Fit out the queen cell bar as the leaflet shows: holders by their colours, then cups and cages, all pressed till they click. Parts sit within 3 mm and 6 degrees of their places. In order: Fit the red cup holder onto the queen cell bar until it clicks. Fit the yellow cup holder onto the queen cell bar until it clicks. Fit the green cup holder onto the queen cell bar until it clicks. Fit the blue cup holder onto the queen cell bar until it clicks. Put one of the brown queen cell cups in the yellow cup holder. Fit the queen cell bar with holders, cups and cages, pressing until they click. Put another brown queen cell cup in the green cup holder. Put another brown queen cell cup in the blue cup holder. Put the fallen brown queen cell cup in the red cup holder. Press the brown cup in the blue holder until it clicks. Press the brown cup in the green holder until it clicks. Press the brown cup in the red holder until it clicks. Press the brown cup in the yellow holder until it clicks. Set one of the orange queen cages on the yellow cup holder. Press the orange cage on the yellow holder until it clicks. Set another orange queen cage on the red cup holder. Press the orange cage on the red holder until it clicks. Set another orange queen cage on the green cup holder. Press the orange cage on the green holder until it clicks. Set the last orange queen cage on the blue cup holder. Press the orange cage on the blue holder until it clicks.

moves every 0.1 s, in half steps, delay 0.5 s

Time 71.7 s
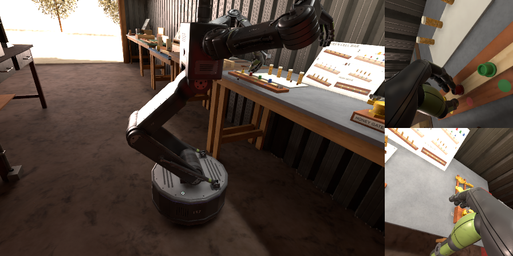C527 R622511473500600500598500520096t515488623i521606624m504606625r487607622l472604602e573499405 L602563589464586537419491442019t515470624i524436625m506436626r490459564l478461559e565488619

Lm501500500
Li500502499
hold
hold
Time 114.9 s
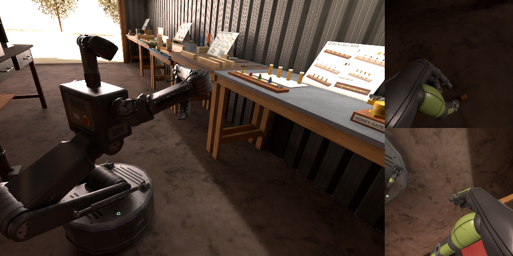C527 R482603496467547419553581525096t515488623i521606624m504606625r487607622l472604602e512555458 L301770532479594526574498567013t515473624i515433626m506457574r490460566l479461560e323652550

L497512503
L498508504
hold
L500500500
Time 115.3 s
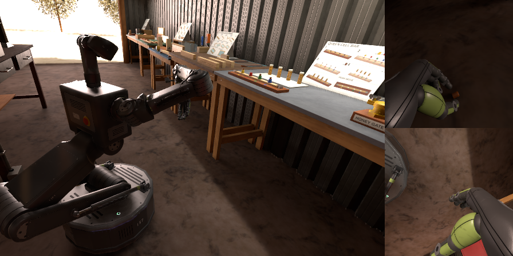C527 R482603496467547419553581525096t515488623i521606624m504606625r487607622l472604602e512555458 L299778535477594526573499568013t515473624i515433626m506457574r490460566l479461560e329659541

hold
hold
hold
hold
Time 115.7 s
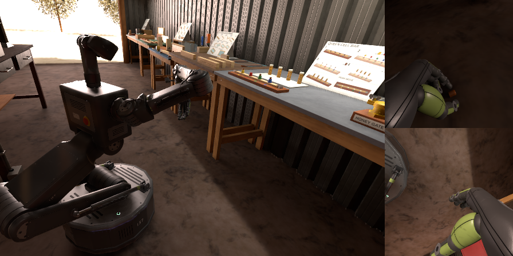C527 R482603496467547419553581525096t515488623i521606624m504606625r487607622l472604602e512555458 L298780535477594526573499568013t515473624i515433626m506457574r490460566l479461560e333662535

L502500501
hold
L502500501
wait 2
Lt500495500i501507500
hold
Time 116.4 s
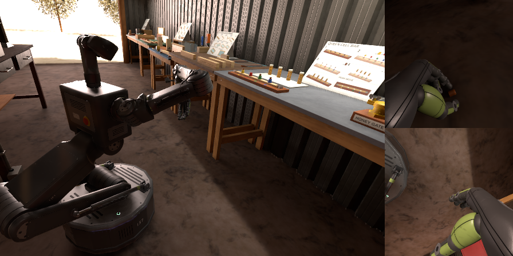C527 R482603496467547419553581525096t515488623i521606624m504606625r487607622l472604602e512555458 L299780535477594526573499568013t515473624i515433626m506457574r490460566l479461560e333662535

Lt500495500i501507500
Lt500496500i501507500
Lt500496500i500506500
Lt500496500i501507499
Lt500497499i500505498l500500499
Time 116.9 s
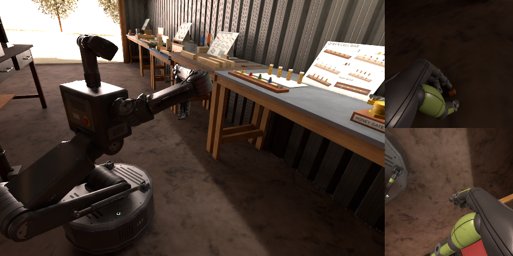C527 R482603496467547419553581525096t515488623i521606624m504606625r487607622l472604602e512555458 L299780535477594526573499568011t515472624i515435626m506457574r490460566l479461560e333662535

Lt500496498i501505498m500500498r500500497l500500498
Lm500500497l501500497
L500496500m500500497r500500497
L500490500t501495499m500500497r500499498l501499498
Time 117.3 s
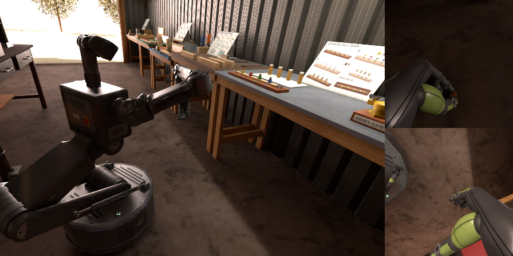C527 R482603496467547419553581525096t515488623i521606624m504606625r487607622l472604602e512555458 L299780535477594526573499568001t515466625i516443626m506457574r490460566l479461560e333662535

L499486502
L500482500
L500476500m500500498r500500498l500500499
L498468499
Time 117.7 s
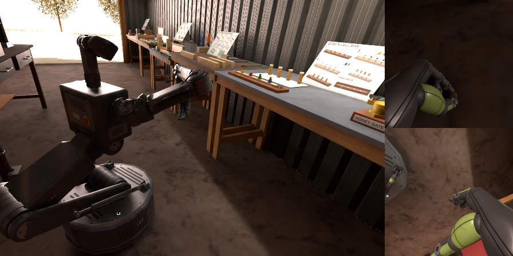C527 R482603496467547419553581525096t515488623i521606624m504606625r487607622l472604602e512555458 L299780536477594526573499568001t515466624i516445626m506457572r490460564l479461558e333662535

L500464500e479470548
L500460500
L498458499
L498462499
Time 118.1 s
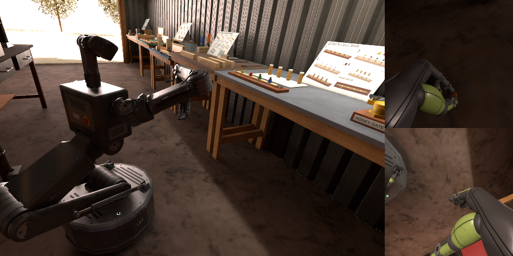C527 R482603496467547419553581525096t515488623i521606624m504606625r487607622l472604602e512555458 L299778536477594526573499568000t515466624i516445626m506456570r490459562l479460556e330660540

L500476500
hold
hold
hold
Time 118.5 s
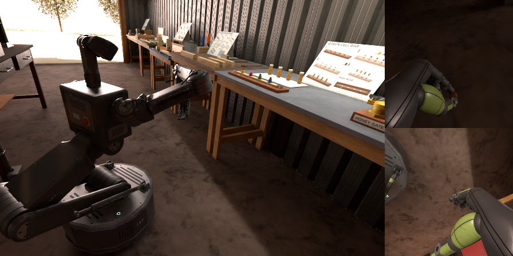C527 R482603496467547418553581525096t515488623i521606624m504606625r487607622l472604602e512555458 L299770536477594526574499568000t515466624i516445626m506456568r490459561l479460555e325653550

L511500509499502497500
L524500519498504495500
L531498524498506495500
L534496528496508494500
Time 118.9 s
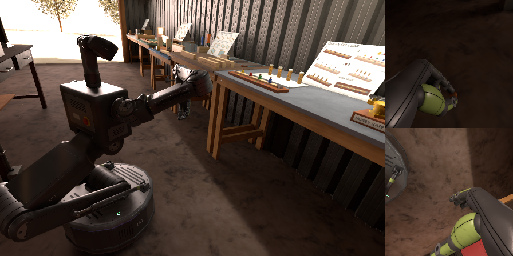C527 R482603496467547418553581525096t515488623i521606624m504606625r487607622l472604602e512555458 L299765536477594526573499568000t515466624i516445626m506456568r490459561l479460555e322649554

L545494537495510491500
L559492549494514489500
L571488559493518486500
L579484564494520484500
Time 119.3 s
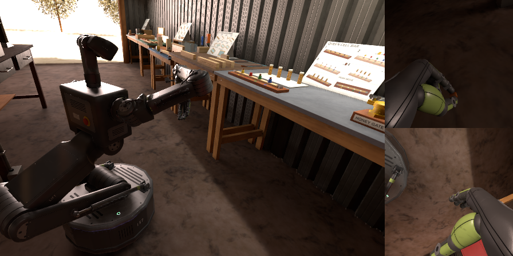C527 R482603496467547418553581525096t515488623i521606624m504606625r487607622l472604602e512555458 L302765538480595525575498566000t515466624i516445626m506456568r490459561l479460555e323649555

L582478563494520484500
L582476562494520484500e522472535
L580472563496520485500e523470534
L581468561496522485500e519470532
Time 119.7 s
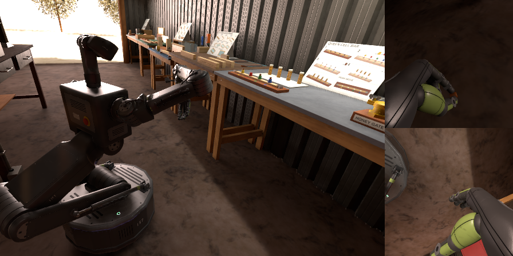C527 R482603496467547418553581525096t515488623i521606624m504606625r487607622l472604602e512555458 L314764547489597523580495559000t515466624i516445626m506456568r490459561l479460555e325646559

L579464560496524485500e515468530
L579460560496526485500
L579454558496526485500
L580450556496526485500
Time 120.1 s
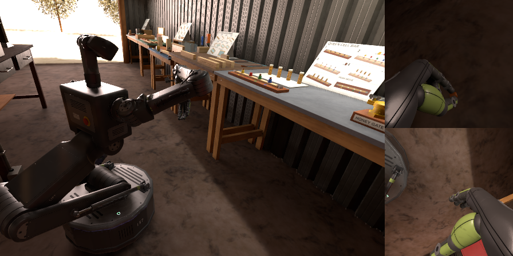C527 R482603496467547418553581525096t515488623i521606624m504606625r487607622l472604602e512555458 L332760561504598518587487547000t515466624i516445626m506456568r490459561l479460555e329641566

L577446555497526486500
L574444551499528487500
L570440550499528487500
L571436548499530487500
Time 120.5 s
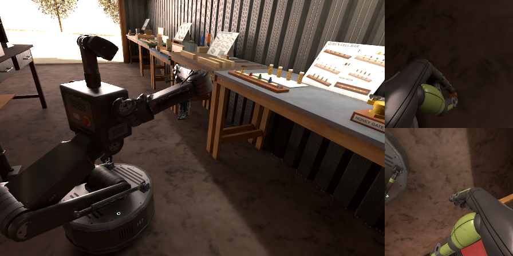C527 R482603496467547418553581525096t515488623i521606624m504606625r487607622l472604602e512555458 L350752573518598513593479531000t515466624i516445626m506456568r490459561l479460555e333634573

L570432545499530487500e512456523
L567430542500530489500
L566426539502532490500
L567420537503534488500
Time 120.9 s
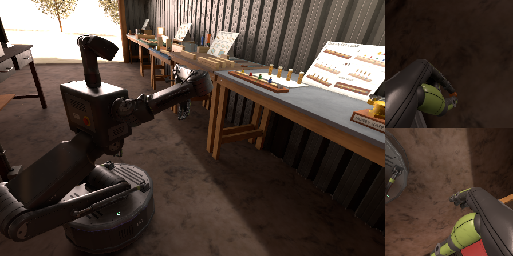C527 R482603497467547418553581525096t515488623i521606624m504606625r487607622l472604602e512555458 L368740585530595505595470512000t515466624i516445626m506456568r490459561l479460555e336626579

L562416533502534490500
L556416531504534491500
L555414528504536491500
L552412525505536493500
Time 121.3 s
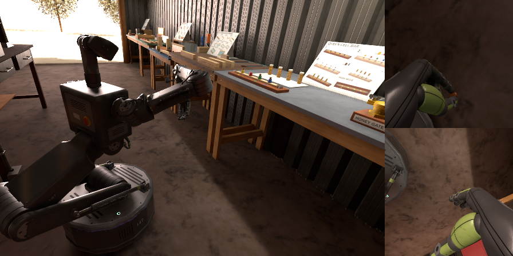C527 R482603497467547418553581525096t515488623i521606624m504606625r487607622l472604602e512555458 L383725594539592497592461491000t515466624i516445626m506456568r490459561l479460555e338617583

L549412519505534493500e505454509
L544414515507534494500e501452507
L540412513507536494500e496454505
L537410510509536495500e497458503
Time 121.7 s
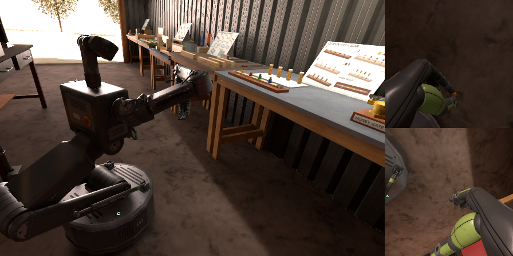C527 R482603497467547418553581525096t515488623i521606624m504606625r487607622l472604602e512555458 L397707601544589488583455467000t515466624i516445626m506456568r490459561l479460555e339608587

L532410507510536498500e495454502
L529414504510536498500
L524414500510534498500
L523412497509534499500
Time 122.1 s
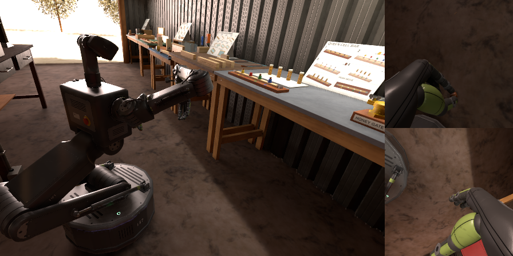C527 R482603497467547418553581525096t515488623i521606624m504606625r487607622l472604602e512555458 L408688605543588480569454444000t515466624i516445626m506456568r490459561l479460555e339597588

L519416495511534500500
L517420492513534501500
L513420490513534501500
L509420489512534503500
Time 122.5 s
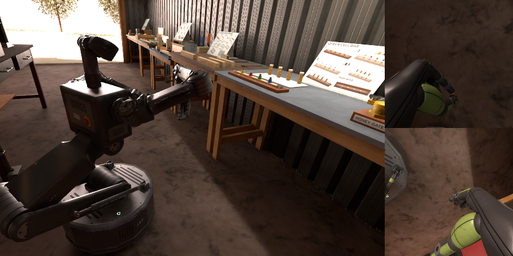C527 R482603497467547418553581525096t515488623i521606624m504606625r487607622l472604602e512555458 L414669606539589475550457425000t515466624i516445626m506456568r490459561l479460555e338588589

L507422488514532504500e491458492
L506424485515532504500
L503426482515532506500
L498428480515532506500
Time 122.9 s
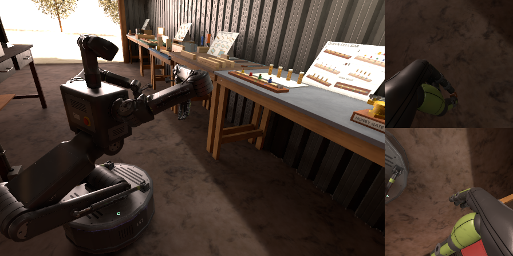C527 R482603497467547418553581525096t515488623i521606624m504606625r487607622l472604602e512555458 L418651604532591473528464411000t515466624i516445626m506456568r490459561l479460555e336580588

L495428481517532507500
L493430480517532507500
L492434477516532509500
L491438476518530510500
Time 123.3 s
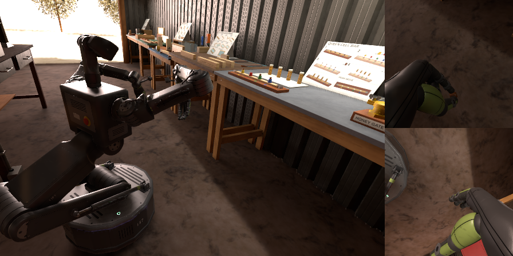C527 R482603497467547418553581525096t515488623i521606624m504606625r487607622l472604602e512555458 L420634602522595477506475403000t515466624i516445626m506456568r490459561l479460555e334571586

L490442478518528510500e491468485
L489448480516524509500
L492460483512518507500
L492472488508514506500
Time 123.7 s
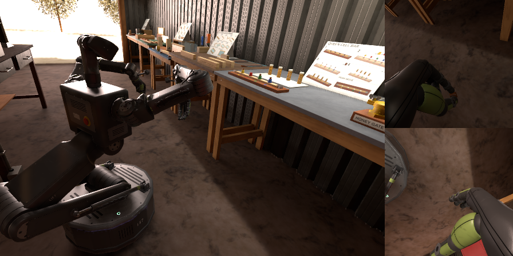C527 R482603497467547418553581525096t515488623i521606624m504606625r487607622l472604602e512555458 L418619598512598484483486402000t515466624i516445626m506456568r490459561l479460555e331565584

L493478491507510505500
L495484491505508504500
L498490495504506502500
hold
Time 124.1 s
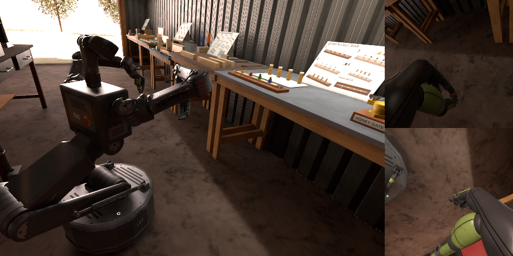C527 R482603497467547418553581525096t515488623i521606624m504606625r487607622l472604602e512555458 L416607594503600495465497406000t515466624i516445626m506456568r490459561l479460555e329559581

hold
hold
L500496500
R500492500e500494500 L498490499e501490498
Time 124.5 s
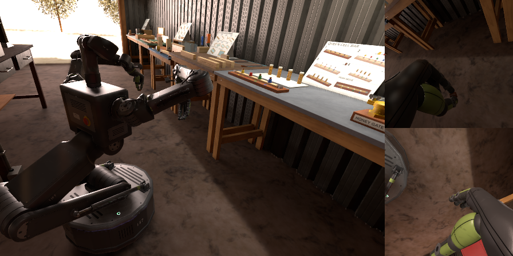C527 R482603497467547418553581525096t515488623i521606624m504606625r487607622l472604602e512555458 L414603592500600500458500409000t515466624i516445626m506456568r490459561l479460555e328557580

R500482500e500484500 L499482497e500482500
R498472499e500474500 L501474498e502474501
R498466499e500466500 L500468500e502466501
R500460500e500460500 L500460500e500460500
R500452500e500458500 L498452499e500456500
R498444499e498454499 L498444499e501454498
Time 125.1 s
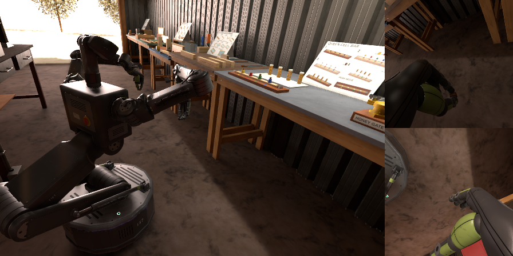C527 R482602497467547418553581525096t515488623i521606624m504606625r487607622l472604602e512555458 L414602592500600500457500409000t515466624i516445626m506456568r490459561l479460555e327556580

R499448497e498456499 L500448500e501456498
R501456498e500460500 L500456500e500458500
R500458500e500460500 L498458499e500458500
R500458500e500458500 L498458499e500460500
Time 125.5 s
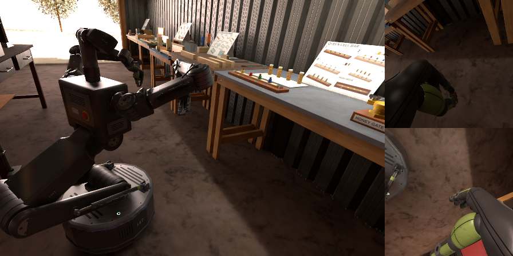C527 R482595497467547418553581525096t515488623i521606624m504606625r487607622l472604602e512547458 L415595592500600500457500410000t515466624i516445626m506456568r490459561l479460555e327549580

R498460499e500460500 L499460497e500460500
R498458499e500460500 L499458497e500460500
R500458500e500460500 L500458500e502460501
R500460500e500460500 L500460500e502460501
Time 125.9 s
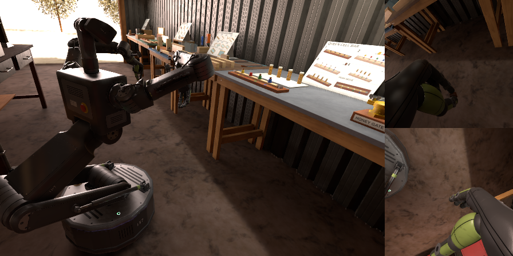C527 R482584496467547418553581525096t515488623i521606624m504606625r487607622l472604602e512538458 L415584592500600500457500409000t515466624i516445626m506456568r490459561l479460555e327539579

R499458497e500460500 L498458499e500460500
R499458497e500460500 L499458497e500458500
R498456499e500458500 L499456497e500458500
R500458500e500458500 L500458500e500458500
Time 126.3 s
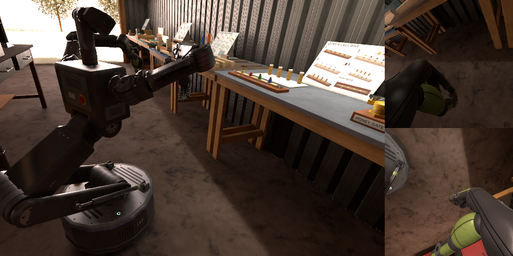C527 R482575497467547418553581525096t515488623i521606624m504606625r487607622l472604602e512529458 L414576592500600500457500410000t515466624i516445626m506456568r490459561l479460555e327530579

R500458500e500458500 L500458500e500458500
R498460499e500460500 L498458499e500460500
R498458499e500460500 L499458497e500460500
R499456497e500460500 L498458499e500460500
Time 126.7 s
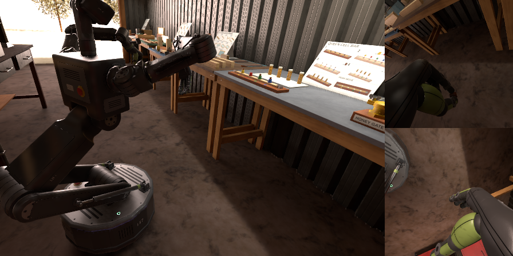C527 R482566496467547418553581525096t515488623i521606624m504606625r487607622l472604602e512520458 L414567592500600500457500409000t515466624i516445626m506456568r490459561l479460555e327521579

R499456497e500460500 L498456499e500460500
R499458497e500460500 L498458499e500460500
R498460499e500460500 L499460497e502460501
R500460500e500460500 L499460497e502460501
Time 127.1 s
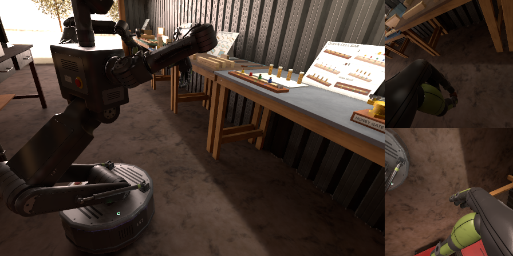C527 R482557497467547418553581525096t515488623i521606624m504606625r487607622l472604602e512511458 L415558592500600500457500410000t515466624i516445626m506456568r490459561l479460555e327512579

R500458500e500460500 L499456497e500460500
R499460497e500462500 L498460499e500460500
R497458497e500460500 L498458499e500460500
R499460497e500460500 L499460497e502460501
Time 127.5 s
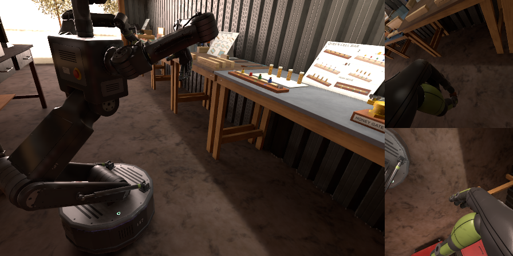C527 R482548497467547418553581525096t515488623i521606624m504606625r487607622l472604602e512502458 L414549592500600500457500409000t515466624i516445626m506456568r490459561l479460555e327503579

R498466499e502462501 L499464497e502462501
R498474499e502468501 L498474499e501468503
R499482497e502480501 L498482499e499480502
R499490497e500492500 Le500492500
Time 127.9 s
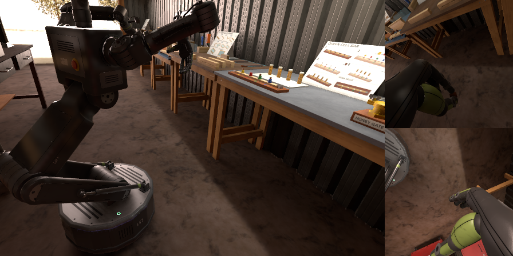C527 R482540497467547418553581525096t515488623i521606624m504606625r487607622l472604602e512493458 L414540592500600500457500410000t515466624i516445626m506456568r490459561l479460555e327495579

hold
hold
hold
hold
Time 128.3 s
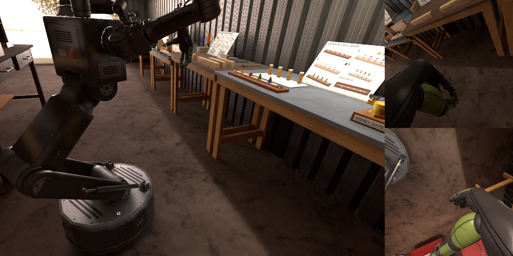C527 R482533497467547418553581525096t515488623i521606624m504606625r487607622l472604602e512485458 L414533592500600500457500410000t515466624i516445626m506456568r490459561l479460555e327486580

hold
B503499498
B508498493
B515497486
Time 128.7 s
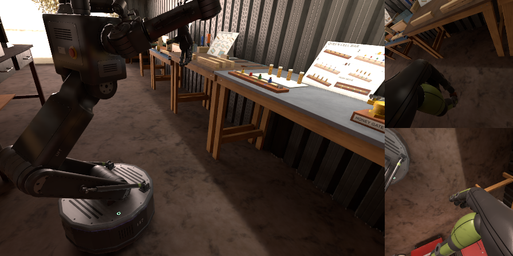C527 R482532497467547418553581525096t515488623i521606624m504606625r487607622l472604602e512484458 L414532592500600500457500409000t515466624i516445626m506456568r490459561l479460555e327485580

B522495480
B529493474
B536491469
B541490464
B546488459
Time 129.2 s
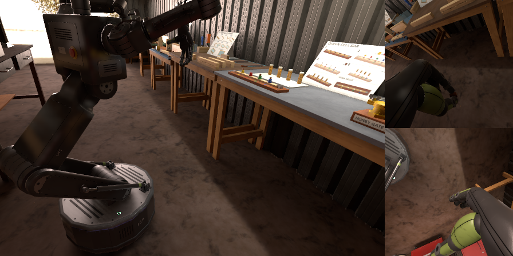C527 R483531496466548419553581525096t515488623i521606624m504606625r487607622l472604602e513484458 L416532592500600500457500410000t515466624i516445626m506456568r490459561l479460555e329485581

B550487454
B554486451
B558485448
B560484446
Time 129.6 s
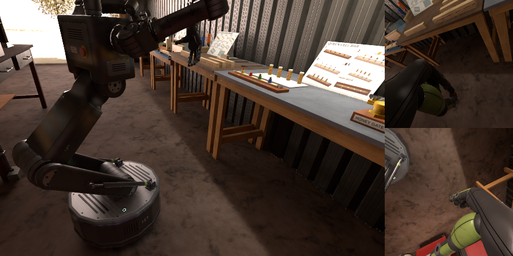C527 R494532498460547422555581521096t515488623i521606624m504606625r487607622l472604602e521484457 L434532598500600500450500413000t515466624i516445626m506456568r490459561l479460555e347485594

B562483444
B563482443
B563482443
L500496496 B563483444
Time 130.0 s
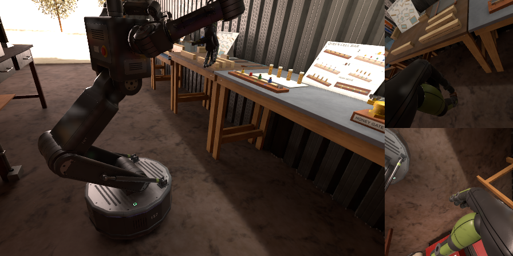C527 R514532498450547428557581513096t515488623i521606624m504606625r487607622l472604602e535484454 L468532606500600500439500421000t515466624i516445626m506456568r490459561l479460555e381485613

B562484444
B560484446
B557484448
B554485451
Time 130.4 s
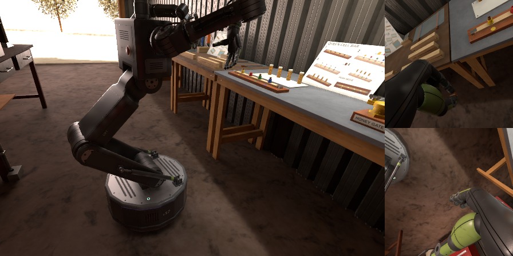C527 R538532495438547437559581503096t515488623i521606624m504606625r487607622l472604602e551484447 L512532609500600500426500433000t515466624i516445626m506456568r490459561l479460555e426485630

B550487455
B545489460
R496498500 B540490464
B535492469
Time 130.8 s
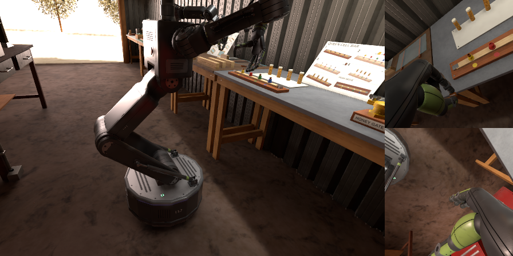C527 R562532487428547449558581493096t515488623i521606624m504606625r487607622l472604602e566484438 L555532604500600500416500446000t515466624i516445626m506456568r490459561l479460555e474485639

B529493474
B522495480
B515496486
B508498493
